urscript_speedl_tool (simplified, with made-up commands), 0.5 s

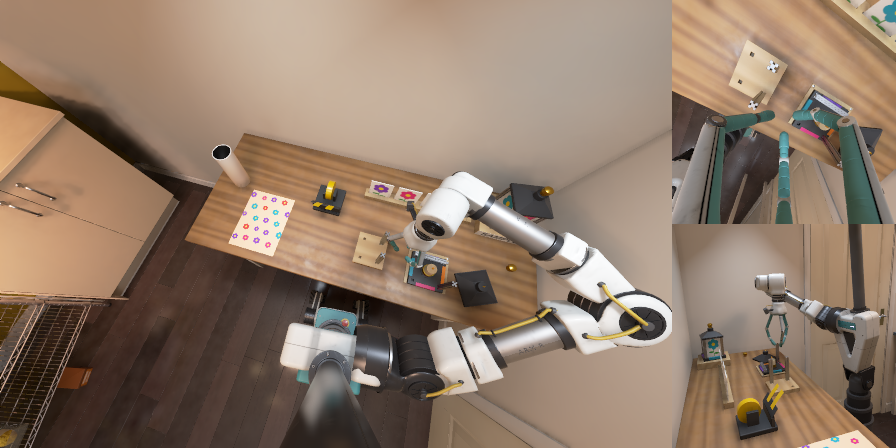R 217 705 179, 3 100 0, 96 -3 -28, 32, tips 0 -23 200, 19 11 199, -20 11 199. Base. Camera 1746, -1 93 36, 100 1 0

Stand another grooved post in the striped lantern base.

speedl(in_tool([-0.021, -0.072, 0.169, 0.03, 0.00, 0.00]), a=5)
rq_move(208)
set_thumb([0.000, 0.000, 0.000])
set_index([0.000, 0.000, 0.000])
set_middle([0.000, 0.000, 0.000])
set_base([0.000, 0.000, 0.000])
